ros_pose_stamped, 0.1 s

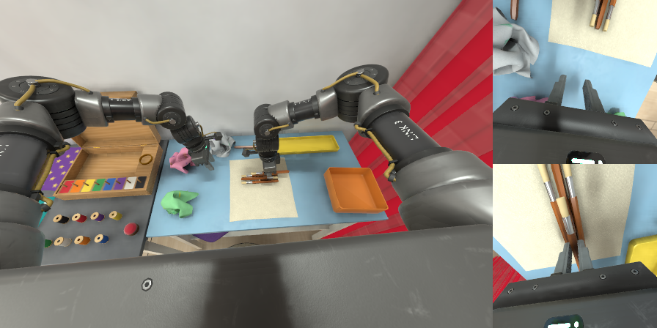R 474 -135 62, -1 -14 -99, 100 -2 -1, 13. L 513 111 101, -1 -22 -97, -100 2 0, 33. Base. Head -5 57. Camera 120 -5 686, 54 -5 -84, -9 -100 0
right_pose: {position: {x: 0.4744, y: -0.1352, z: 0.0616}, orientation: {x: 0.712, y: 0.699, z: -0.053, w: 0.046}}
right_gripper: {position: 0.0132}
left_pose: {position: {x: 0.5125, y: 0.1105, z: 0.1007}, orientation: {x: 0.694, y: -0.711, z: 0.078, w: 0.082}}
left_gripper: {position: 0.0329}
base: {forward: 0.0000, left: 0.0000, turn_left: 0.000}
head: {pan: -0.085, tilt: 0.995}

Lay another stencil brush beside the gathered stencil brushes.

right_pose: {position: {x: 0.4658, y: -0.1083, z: 0.0544}, orientation: {x: 0.712, y: 0.699, z: -0.052, w: 0.046}}
right_gripper: {position: 0.0095}
left_pose: {position: {x: 0.5125, y: 0.1101, z: 0.1008}, orientation: {x: 0.694, y: -0.711, z: 0.078, w: 0.082}}
head: {pan: -0.083, tilt: 0.996}
